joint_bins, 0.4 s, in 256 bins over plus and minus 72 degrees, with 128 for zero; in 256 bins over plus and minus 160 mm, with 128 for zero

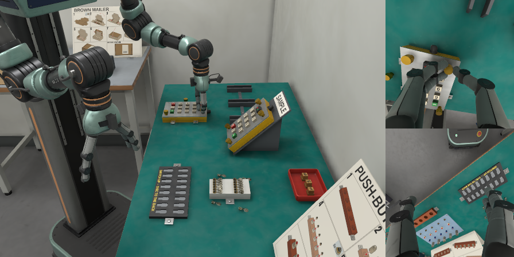R joints 14 -7 100 -7 -114 -91, 476 -203 202, 0 0 -100, 0 100 0, 126, tips 0 -75 146, 12 74 147, -12 74 147. L joints -12 19 98 18 -86 138, 353 337 52, 0 0 -100, 72 -70 0, 7, tips 0 13 145, 12 -11 146, -12 -11 146. Torso joints 889. Base. Camera 1031 -570 679, -53 66 -54, 79 61 -4

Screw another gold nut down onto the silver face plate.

128 128 128 128 128 128 255 128 128 128 128 128 128 128 128 128 128 128 128 128 128 43 0 128 128 128 128 128 128 128 128 128 128 128 128 128
